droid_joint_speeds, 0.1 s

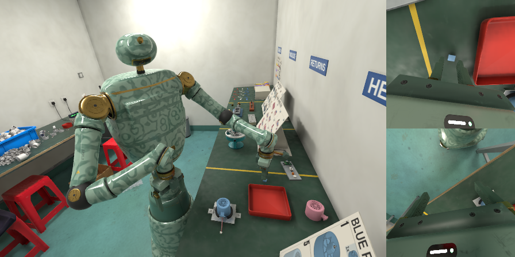R joints 35 35 -57 124 99 -136 114, 322 -149 127, -1 0 -100, -9 100 0, 110. L joints 40 27 -36 69 74 -107 -114, 508 290 36, 0 0 -100, 22 -98 0, 31. Torso joints 414. Base. Camera 805 -407 669, -68 60 -42, 70 70 -13

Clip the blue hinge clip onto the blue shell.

[0.00, 0.00, 0.00, 0.00, 0.00, 0.00, -0.01, 0.00, -0.02, -0.03, -0.01, -0.07, -0.07, 0.09, -0.02, 0.72, 0.000, 0.000, 0.000, 0.00]
